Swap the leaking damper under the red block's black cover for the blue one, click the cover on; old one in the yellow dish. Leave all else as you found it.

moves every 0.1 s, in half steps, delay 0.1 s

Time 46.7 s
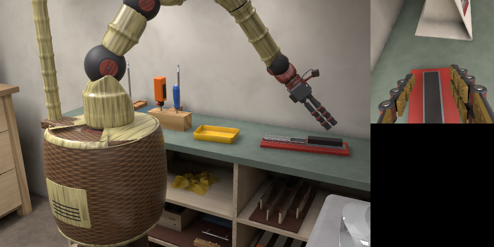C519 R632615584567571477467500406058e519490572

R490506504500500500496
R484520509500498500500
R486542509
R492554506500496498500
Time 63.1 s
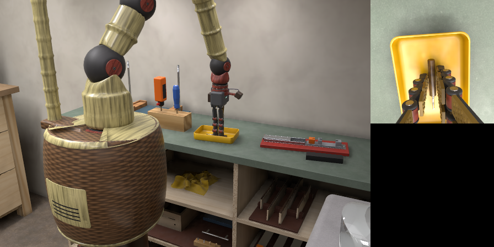C519 R534638618500600500460500408017e501473589

hold
hold
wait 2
R498482500
R498464500
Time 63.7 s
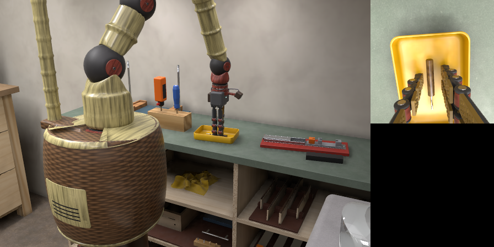C519 R534638618500600500460500408030e500473589

R494434500500500498500
R484416499502500494500
R462412502503502484500
R440428501503502474500
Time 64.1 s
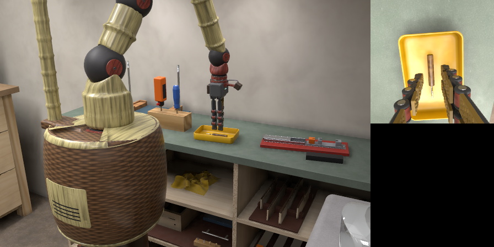C519 R533624618503600501460502408030e489462583

R432454503503500472500
R438476505505500476500
R446486505505502478500
R444488505507502478500
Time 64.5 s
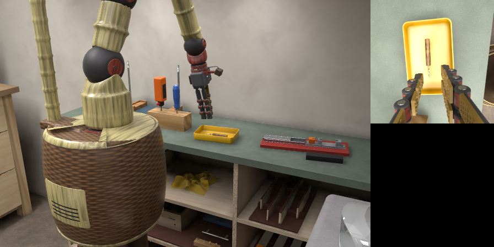C519 R521616619519598504461511409030e476456580

R438490505509500478500
R434490505511500480500
R428492507513500481500
R415494512519500483500e430516459
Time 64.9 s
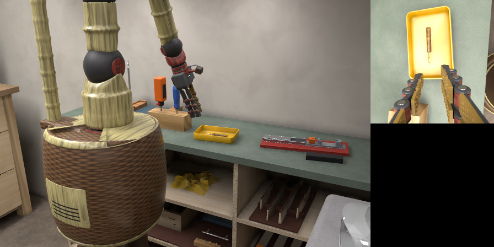C519 R509614620534594509463522410030e460457573

R403496518523500485500
R395496523529498489500
R393494527530496491500
R392494531530496497500e462522456
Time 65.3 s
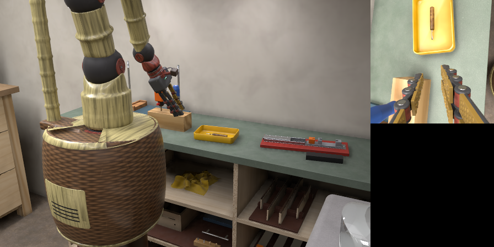C519 R487613625546585525468543415030e442464557

R396498537528496503500
R400500549524494509500
R401500553520494511500
R403498558515494515500
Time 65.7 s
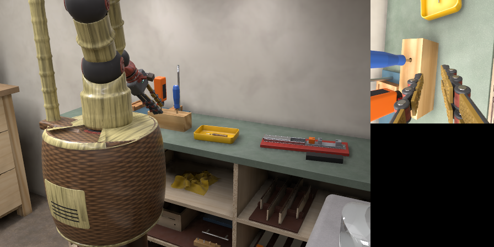C519 R468613632545580540470556423030e438467554

R405500560513496517500
R409500564509496518500
R411500568505496520500
R415500570499498522500
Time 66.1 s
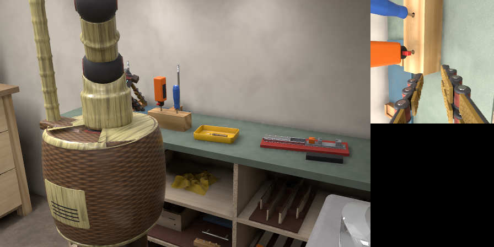C519 R448614645537579549467560427030e435470558

R415500572493498522500
R416502574489498522500e474494581
R420502576485498521500
R422502576481500521500e474498591
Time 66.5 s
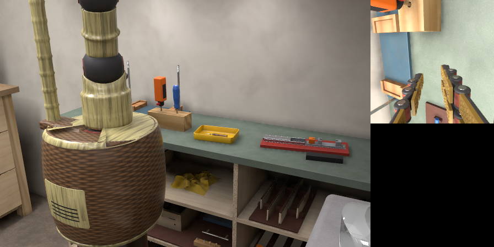C519 R430614660525585546460552425030e430469572

R422504574477500521500
R425504573475500519500e474512595
R429504571473502519500e474524589
R429506569471502519500e478540589
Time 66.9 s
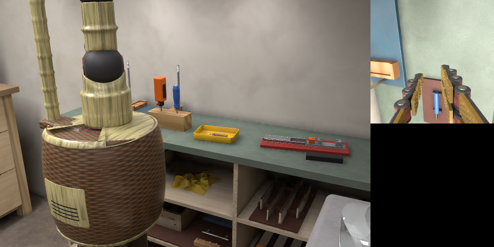C519 R414616675515594532454535418030e424469590

R429506567469500517500
R435516561469500515500
R443528553473500513500
R462538536479500511500
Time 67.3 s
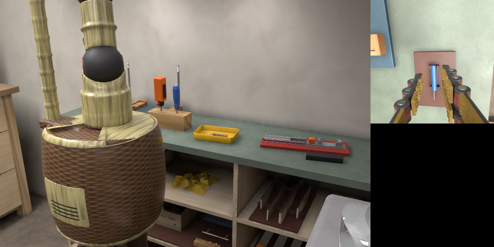C519 R398619691504600508451509414030e418481612

R477542523488500507500
R490534510
R498524502500500502500
R500510498
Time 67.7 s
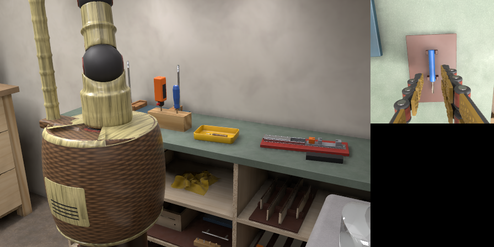C519 R393627696501600500451500413030e416488619

hold
hold
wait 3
R504496496
hold
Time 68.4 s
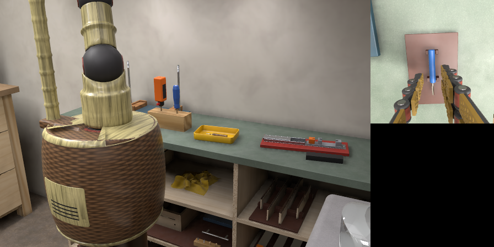C519 R393628696500600500451500413030e416489620

hold
hold
R510504492
R517514489
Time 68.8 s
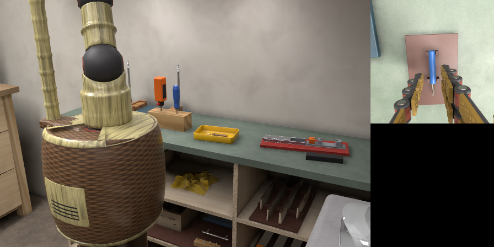C519 R394628695500600500451500413030e416489620

R515524489
R506526494
R500524496
R500518498
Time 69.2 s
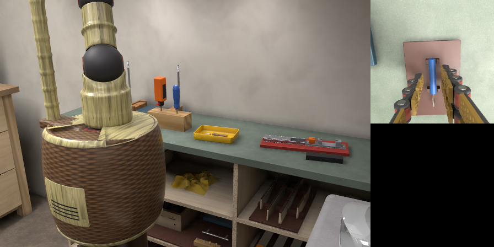C519 R396634694500600500450500413030e417491621

R500508498
hold
hold
R500496496500500500470
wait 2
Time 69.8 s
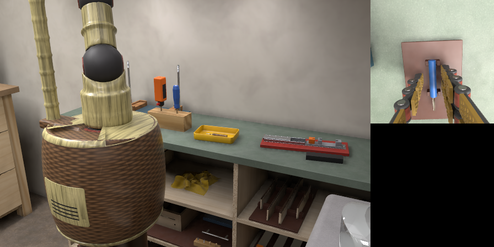C519 R396636694500600500451500413030e417492622

hold
hold
hold
hold
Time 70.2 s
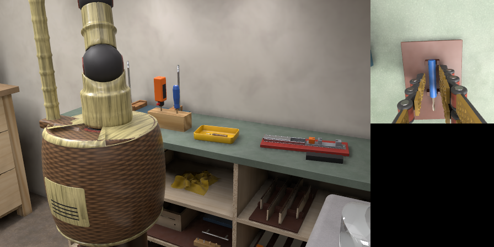C519 R396636694500600500451500413019e417492622

hold
hold
hold
hold
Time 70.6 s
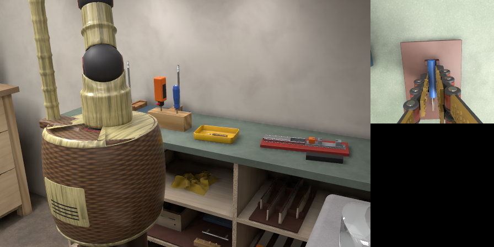C519 R396636694500600500451500413011e417492622

hold
hold
hold
R502482498
R502464496
